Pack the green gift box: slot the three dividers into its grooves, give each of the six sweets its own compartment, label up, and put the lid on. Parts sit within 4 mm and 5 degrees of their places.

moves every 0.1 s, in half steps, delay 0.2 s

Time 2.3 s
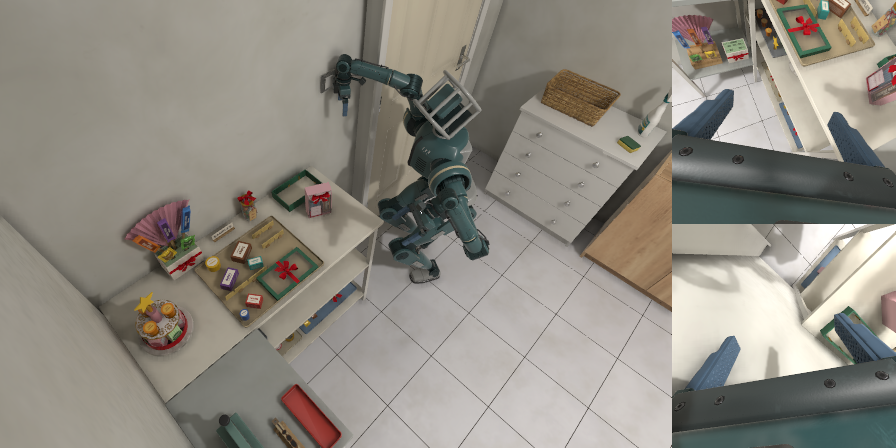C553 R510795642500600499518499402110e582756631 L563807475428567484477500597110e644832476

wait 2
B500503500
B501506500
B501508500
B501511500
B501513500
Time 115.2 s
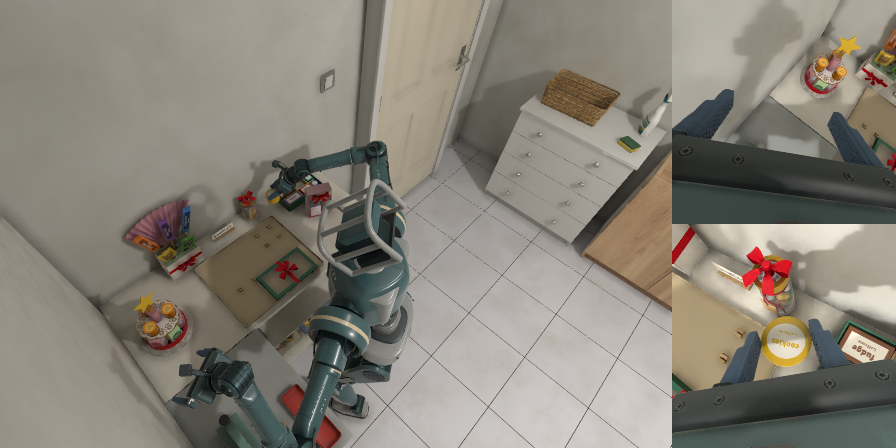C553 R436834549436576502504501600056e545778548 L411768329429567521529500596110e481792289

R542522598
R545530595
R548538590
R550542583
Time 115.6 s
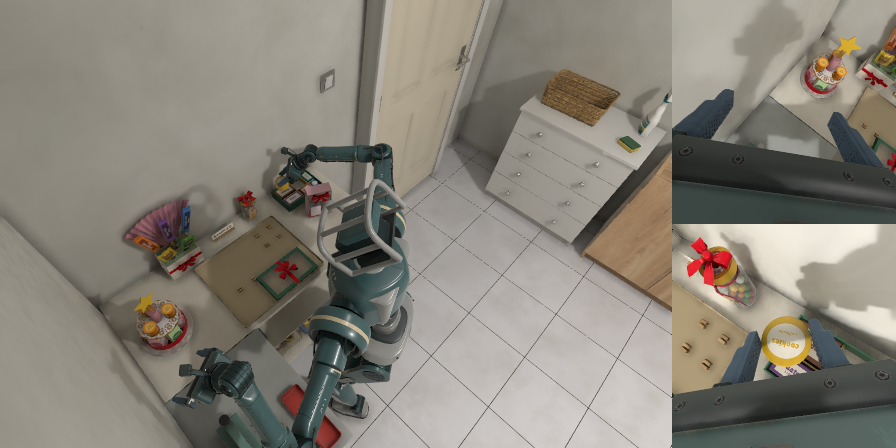C553 R444839570436577500501501600056e550781548 L411767329429567521529500596110e481792289

R550542573
R546540558
R533532540
R520524525
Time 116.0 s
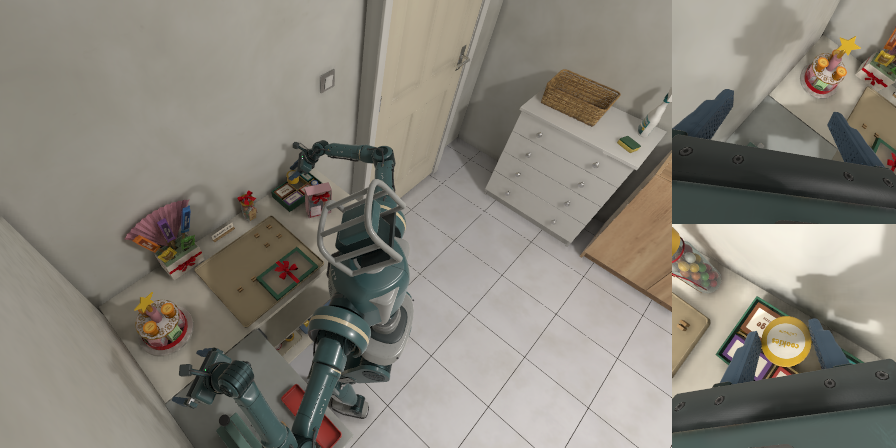C553 R455847585436577500501501600056e551784547 L411767329429567521529500596110e481792289

R509514511
Re496494501 Le502500499
hold
hold
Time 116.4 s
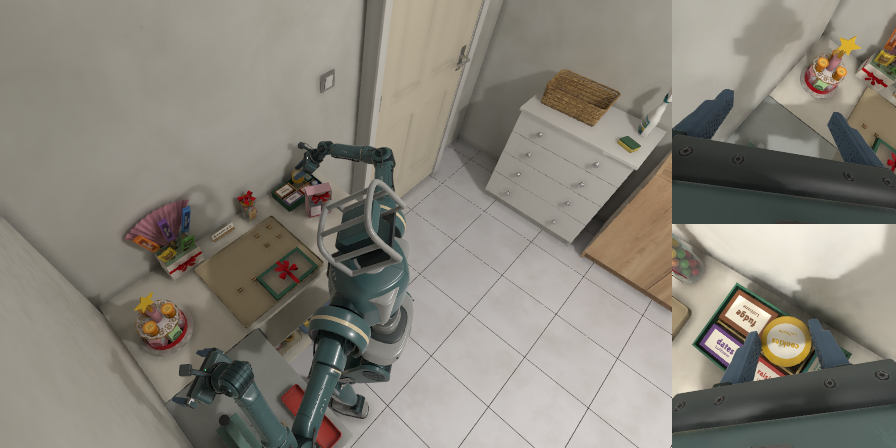C553 R458851589436577500501500600056e551784547 L411768329429567521529500596110e481792289

hold
R500510497
R500522497
R499528498
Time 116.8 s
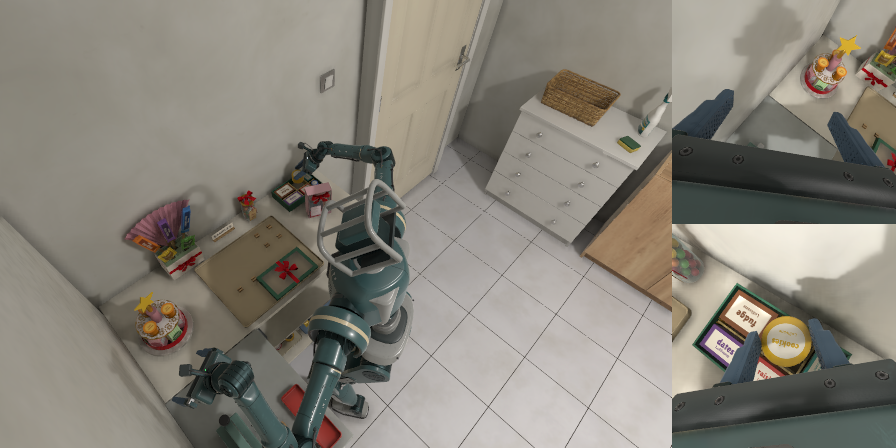C553 R458851589436577500501500600056e551784547 L411767329429567521529500596110e481792289

R500530500
R500528500
R500524500502500499500
R499522498503500500500
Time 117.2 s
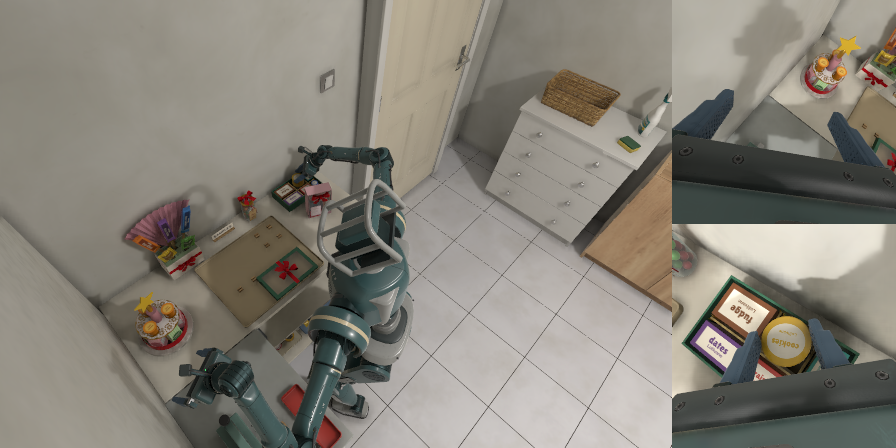C553 R458858588436577500501500600056e549786548 L411767329429567521529500596110e481792289

R500522497504500499500
R500520497504500499500
R500518500
R500512500
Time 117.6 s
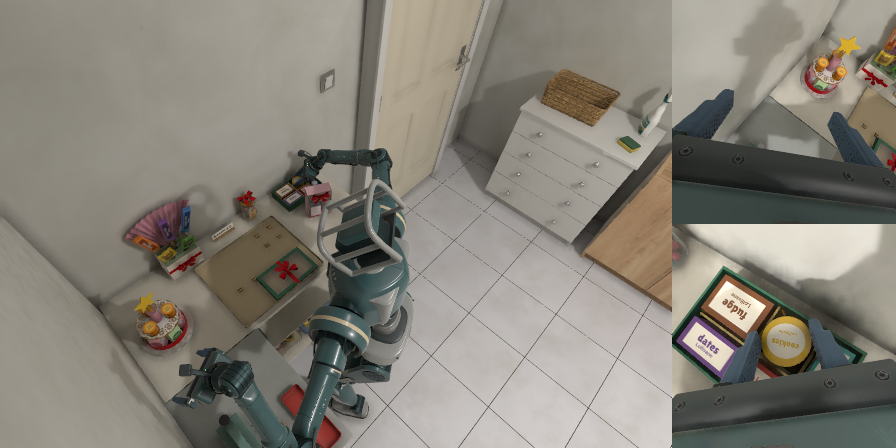C553 R458863588436577502501497600056e547787548 L411767329429567521529500596110e481792289

hold
hold
R500500500500500500505
hold
hold
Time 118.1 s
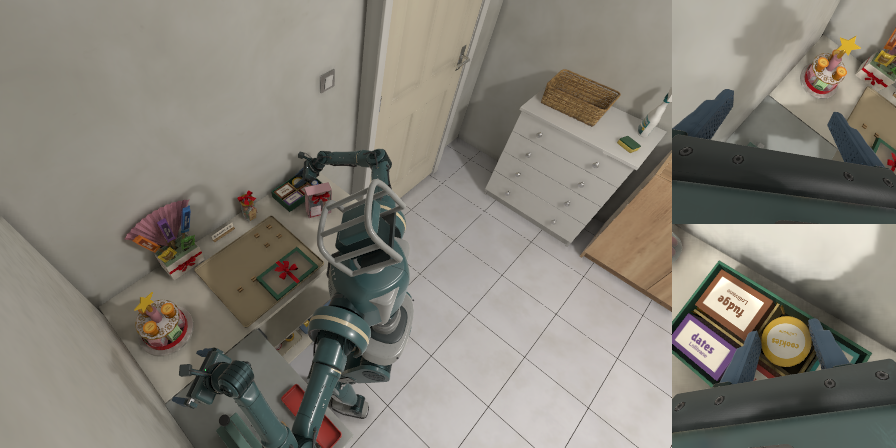C553 R457864588436577503501497600056e547788548 L411767329429567521529500596110e481792289

hold
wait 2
R500486500
R499470498
R495454488500496497500
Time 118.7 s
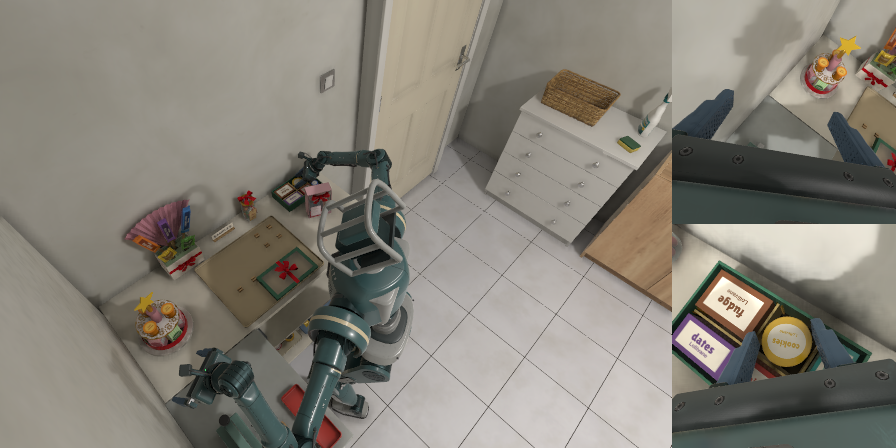C553 R457862588436577503501497600061e547787548 L411767329429567521529500596110e481792289

R487442475501490494464
R475434454500484487500
R469434435499480480500
R468440420502480475500e472468500
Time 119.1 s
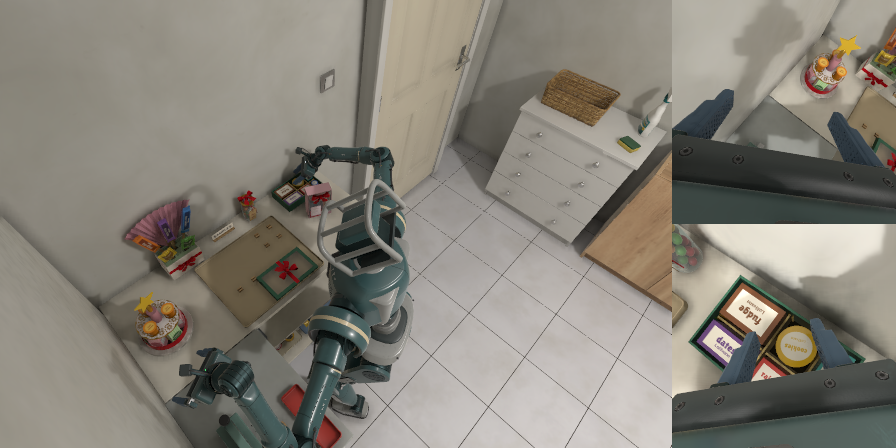C553 R454849581441581497492497600046e549783548 L411767329429567521529500596110e481792289

R470448413503480472500e467464498
R472458406502480477500e467470498
R474470400501480486500
R477482394499480496500
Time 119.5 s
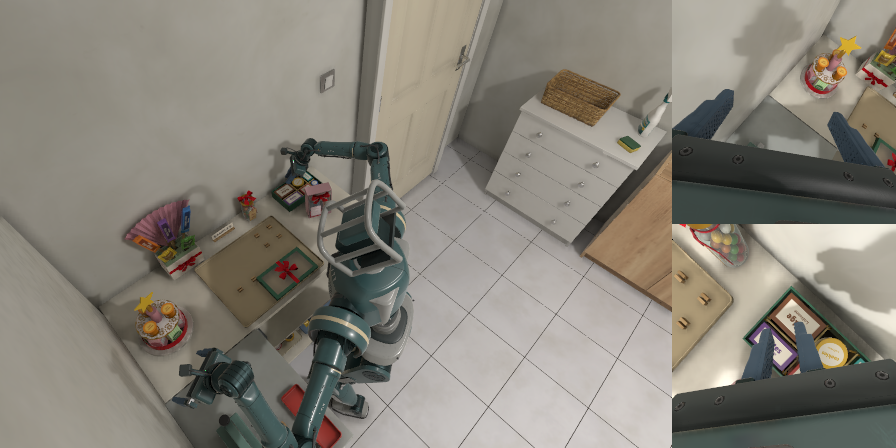C553 R448839562457590492477498597025e543777547 L411768329429568521528500596110e481792289

R481492389495478507500
R487502387491478515500
R494510386490480519500
R499516386490480519500e513506500
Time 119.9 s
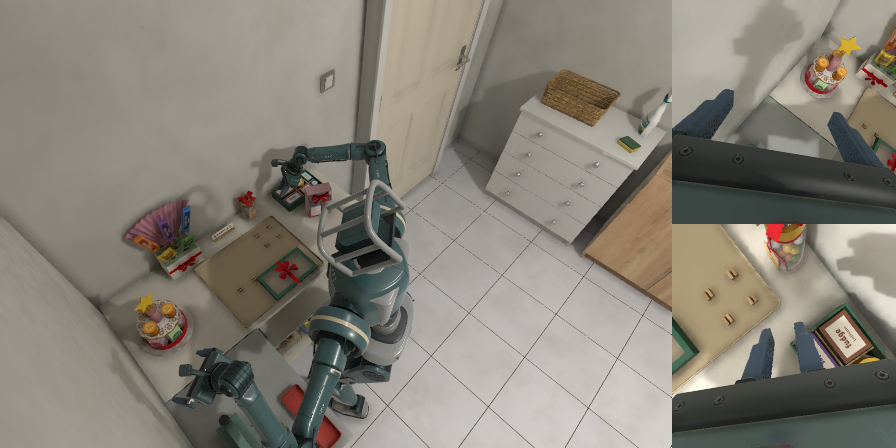C553 R444838538454587482463499593025e543776547 L411767329429567521529500596110e481792289

R505522390491480515500
R509526391494484508500
R513530393495488504500
R516530394
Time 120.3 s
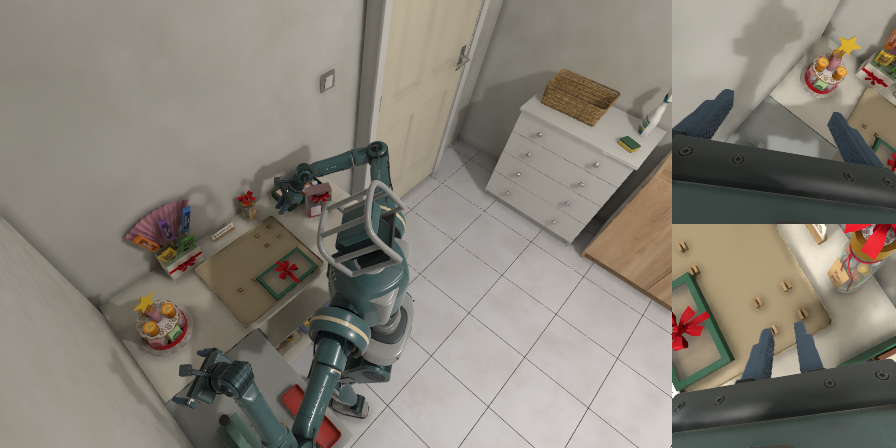C553 R445842518449582472452500588025e544778548 L411767329429567521529500596110e481792289

R520532395
R520530395
R521528394499500498500
R521524397e438502491
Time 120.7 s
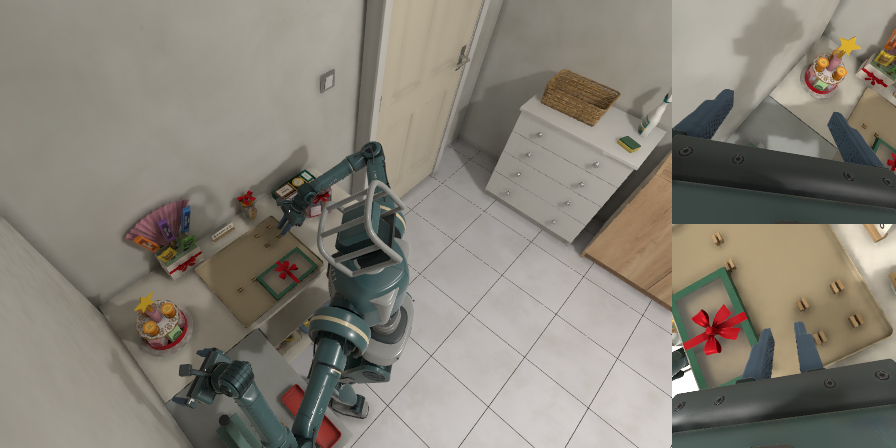C553 R449849495449581471450500586025e537778547 L411767329429567521528500596110e481792289

R521522397
R519518407
R516514419
R511510441
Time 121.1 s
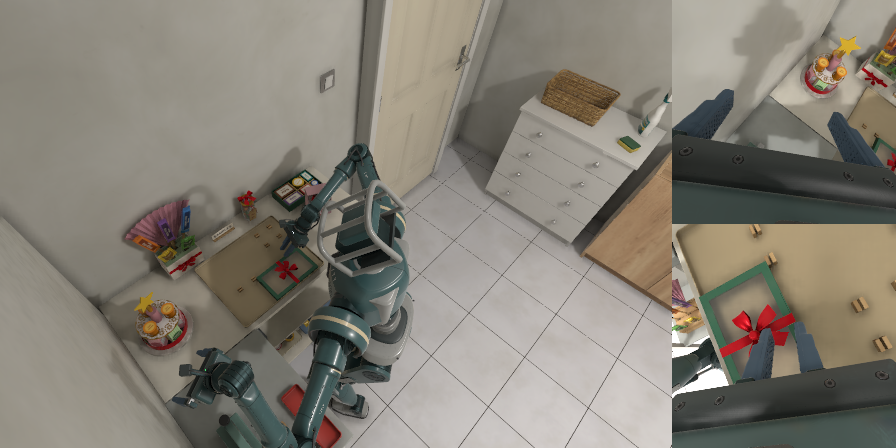C553 R454854472450581471450500587025e524781545 L411768329429567521529500596110e481792289

R507508461
R503504482
R501502494
hold
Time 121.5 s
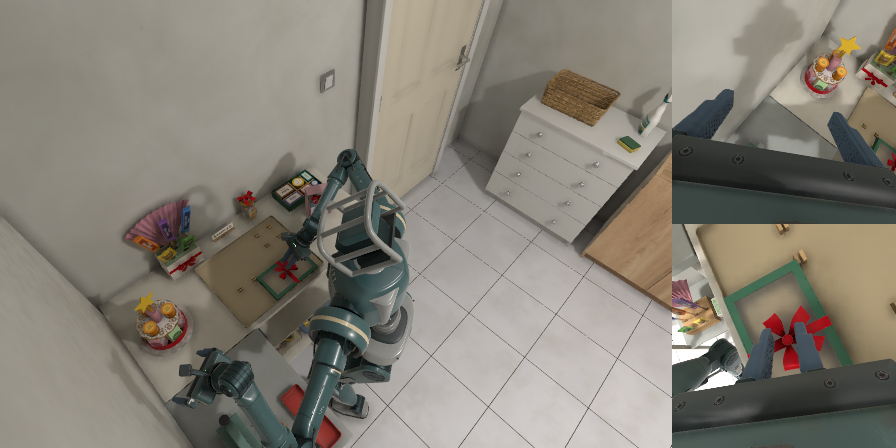C553 R455855465450581471450500587025e517785543 L411768329429567521529500596110e481792289

hold
R500514500
R498528501e492510496
R500536503
R500534503
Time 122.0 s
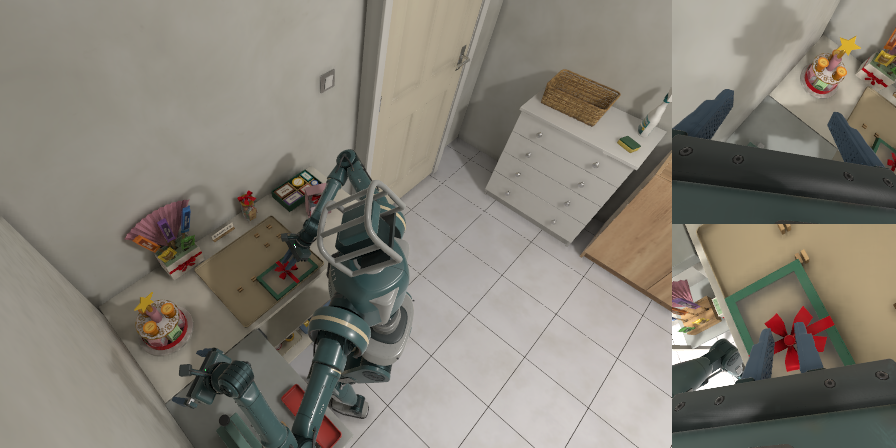C553 R455857465450581471450500587025e516786542 L411768329429567521529500596110e481792289

R500532500
R500526500
R500516500
hold
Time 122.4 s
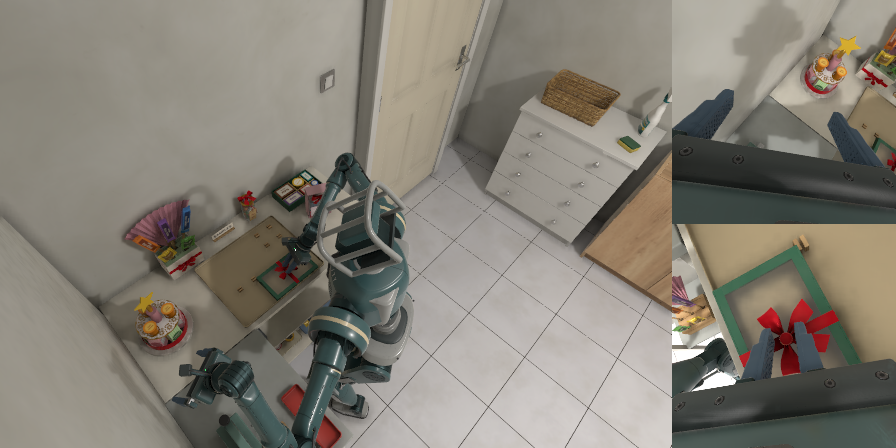C553 R455864465450581471450500587025e515790542 L411767329429567521529500596110e481792289

R500504500499500498484
hold
hold
R500506500502500499500
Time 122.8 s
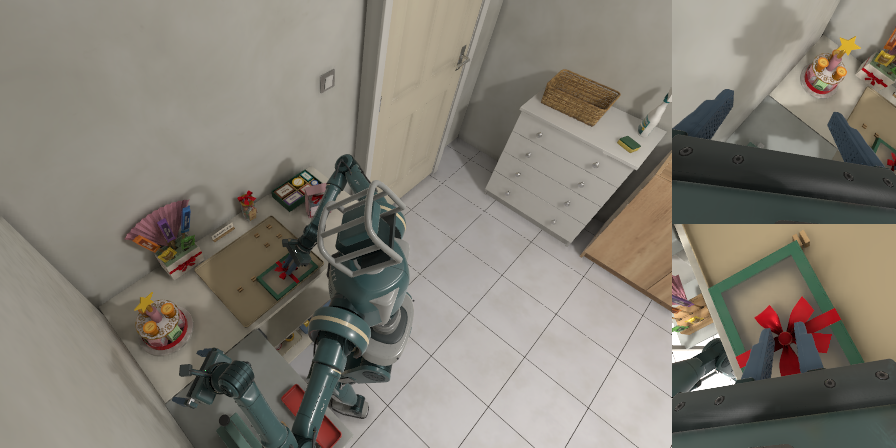C553 R455865465449581470450501587014e515790542 L411767329429567521529500596110e481792289

hold
hold
hold
hold
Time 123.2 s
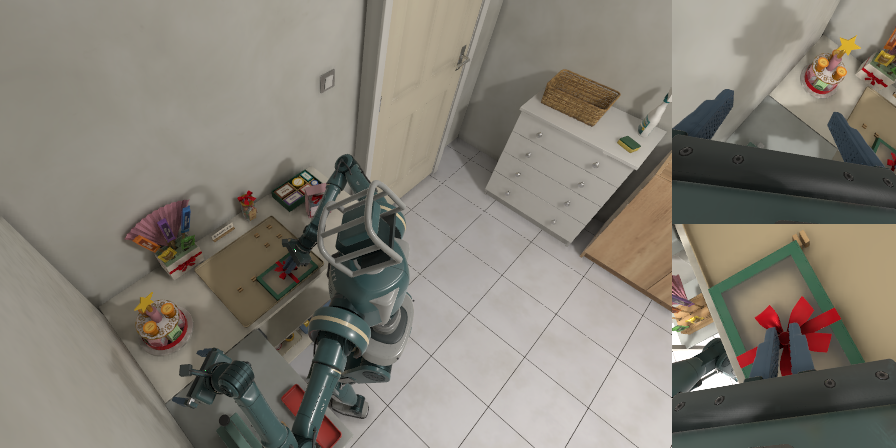C553 R455865465449581471450500587014e515790542 L411767329429567521529500596110e481792289

R500492500
R500476500
R497454500
R497444505e507458505
R486436524e522446508
R476434546e537448511
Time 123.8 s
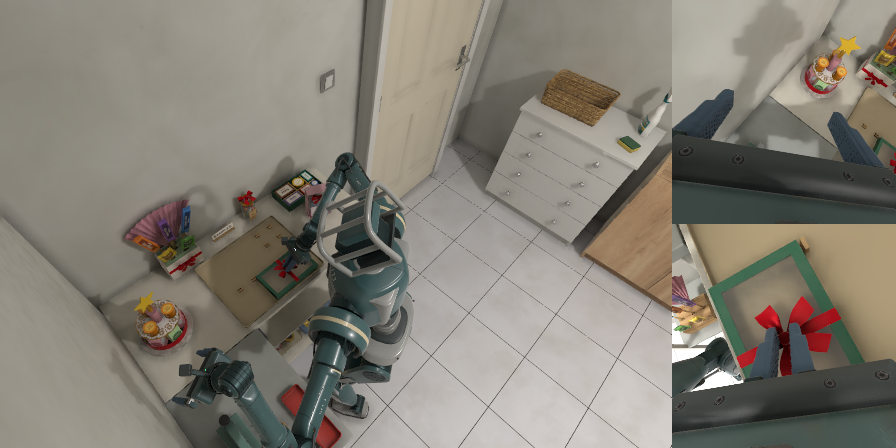C553 R455858465450581471450501587014e516785543 L411767329429567521529500596110e481792289

R472434567e556452514
R477436582e564458512
R483438592502502499500
R490440594503502497500
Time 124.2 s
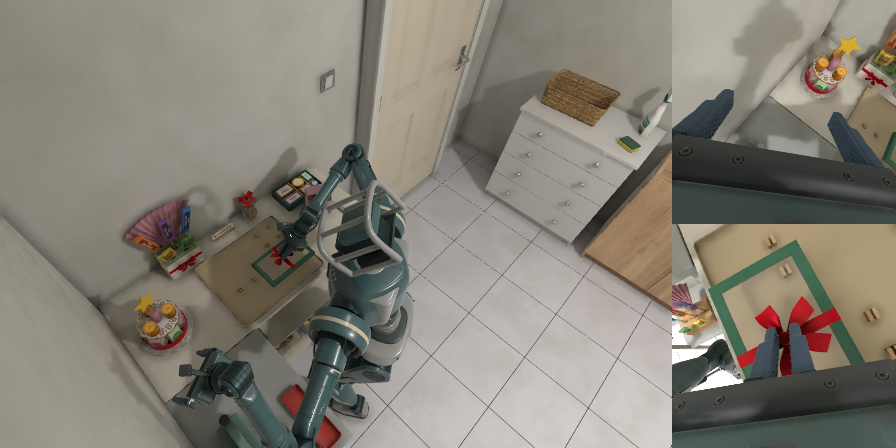C553 R450844476450581470450501586014e527775545 L411768329429568521529500596110e481792289

R494444593503500495500
R497444593505500493500
R501444595505500493500
R504446596505500493500
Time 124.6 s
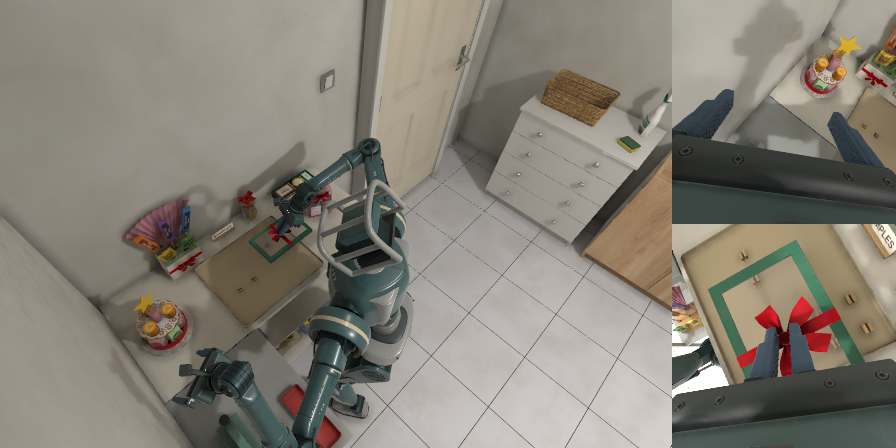C553 R448832496452583472450501587014e540773547 L411767329429567521529500596110e481792289

R504448596503500495500
R505448597503500495500
R506450599
R509454599e514494499
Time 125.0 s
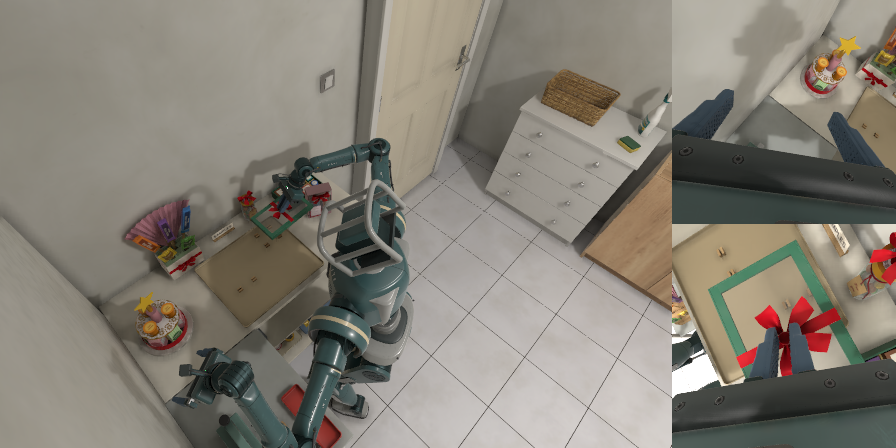C553 R448820516456586474450501587014e546773547 L411767329429567521529500596110e481792289

R510458600e512494498
R512460602500500503500e507498499
R513466604498500504500e504498499
R514474605497502505500
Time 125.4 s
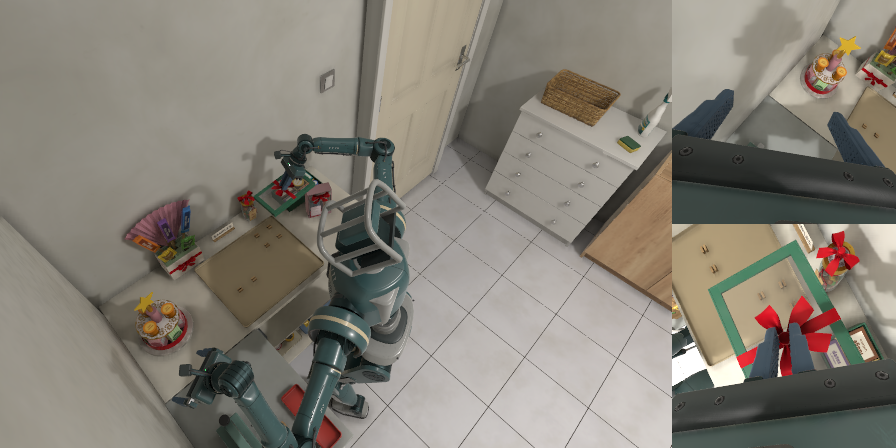C553 R451810540456586474450501587014e549773547 L411768329429567521529500596110e481792289

R517490605498502507500
R519508604498500507500
R518534597497500505500
R516560583498500504500
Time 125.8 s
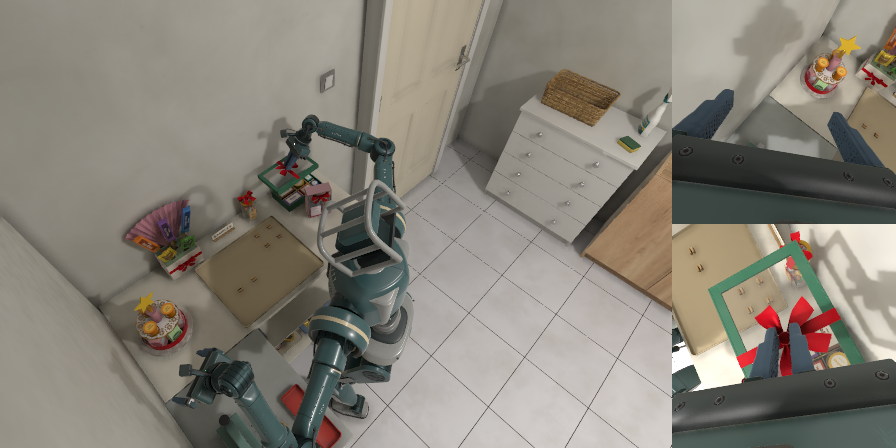C553 R454806560452583472450501587014e548773547 L411767329429567521529500596110e481792289

R514582561
R512596542500500503500
R507604528
R506606516e488524502
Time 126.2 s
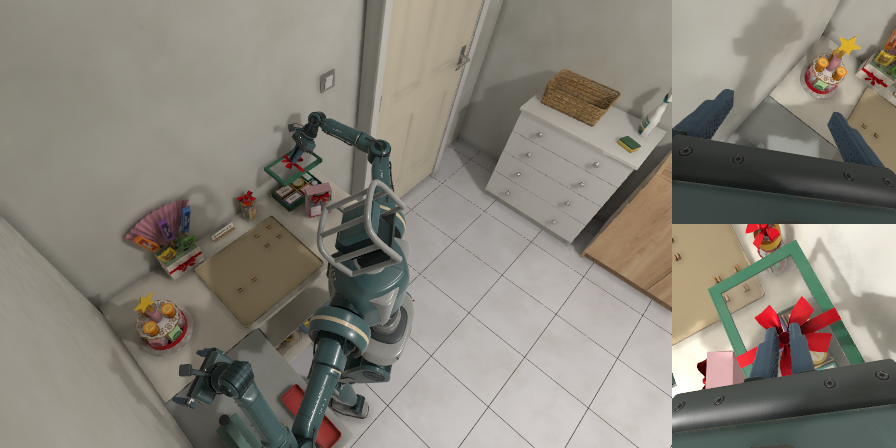C553 R457820575450581470450501587014e545777547 L411767329429567521529500596110e481792289

R504598507e487518500
R503584503
R501562502
R500540500
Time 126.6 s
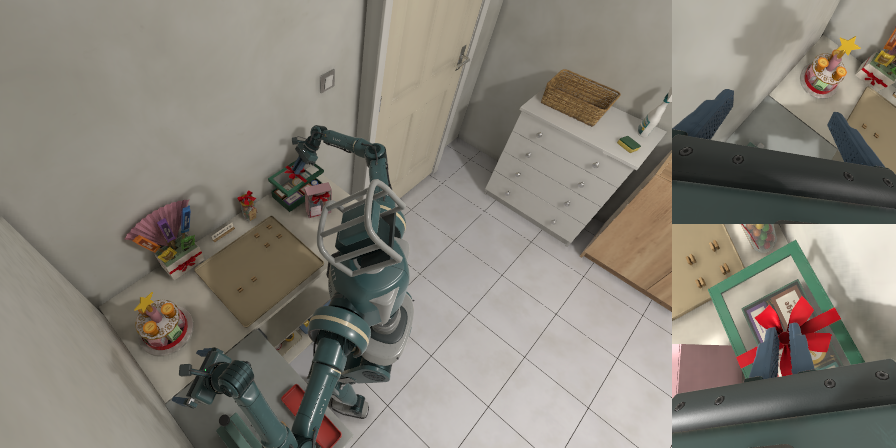C553 R458842578450581470450501587014e542782548 L411767329429567521529500596110e481792289

R500518500
R500506500
hold
hold
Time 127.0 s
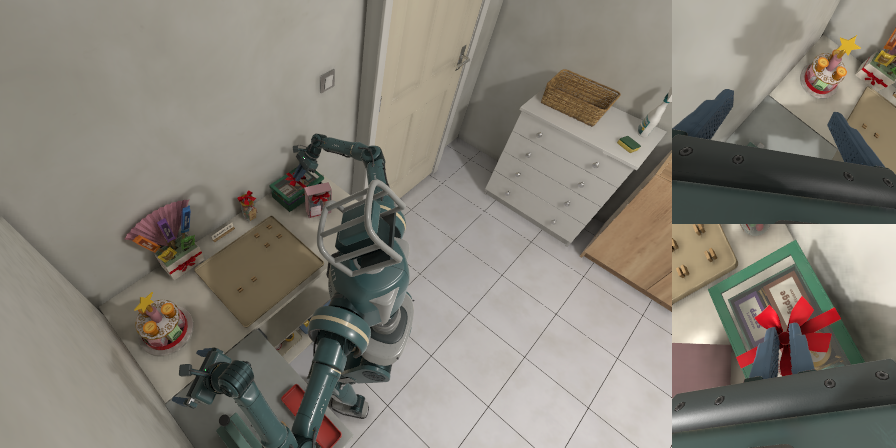C553 R458849578450581470450501587014e540784548 L411767329429567521529500596110e481792289

R499508498
R500518497500502500500
R502524499
R500522500
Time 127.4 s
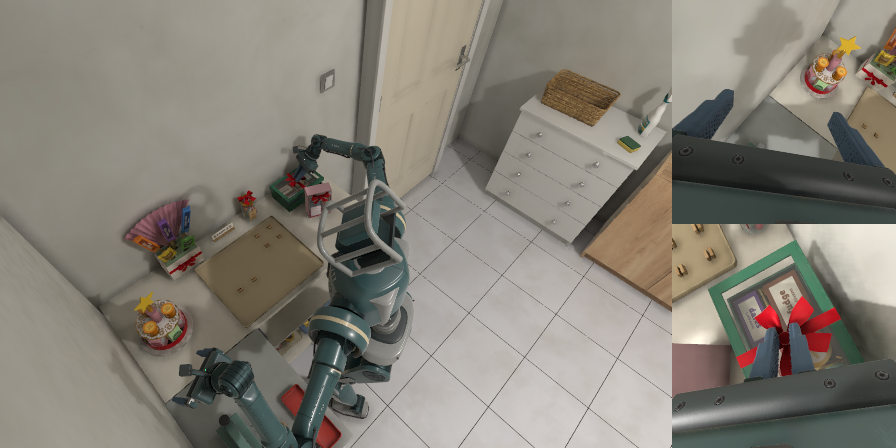C553 R458852578449581470451501587014e540784548 L411768329429567521529500596110e481792289

R500520500
R500518500
R500516500
R500516500
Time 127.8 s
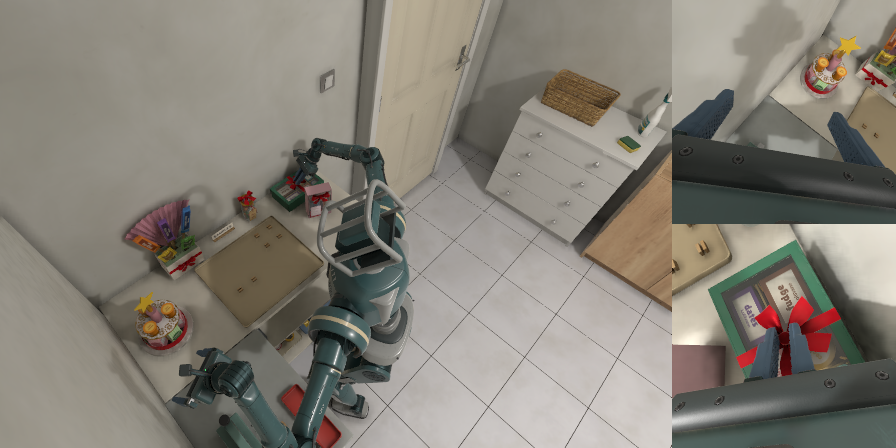C553 R458856578449581471451501587014e539786548 L411767329429567521529500596110e481792289

R500516500
R500514500
R500508500
R500506500
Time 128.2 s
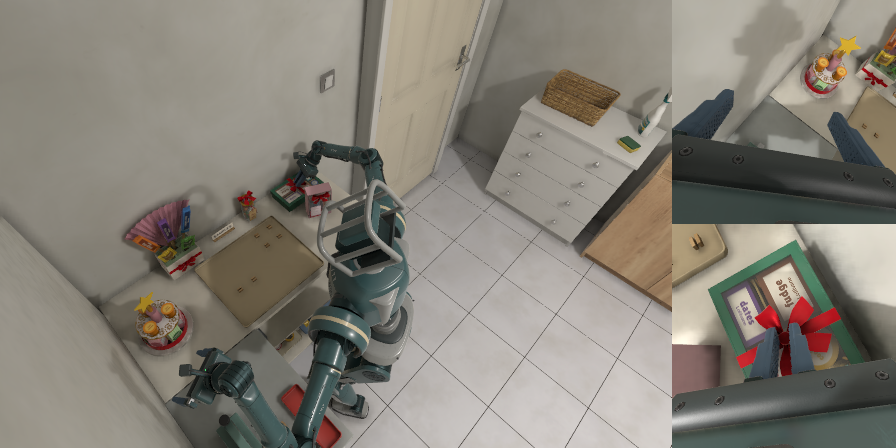C553 R458859578449581471451501587014e538787547 L411767329429567521529500596110e481792289

hold
hold
R500504500500500500510
R500500500500500500506
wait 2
